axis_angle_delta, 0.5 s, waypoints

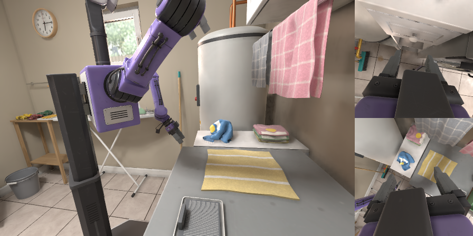R 390 -252 1391, 56 -10 -82, -18 -98 0, 94. L 431 -12 836, 41 -40 -82, -69 -72 0, 61. Base. Camera -96 -803 1222, 52 81 -25, 83 -55 -6

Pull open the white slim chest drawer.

right position: 0.0 0.0 0.0
left position: 5.3 -4.8 -8.9; rotation: -0.91 0.39 0.12 0.1
base: 0.0 0.0 0.0
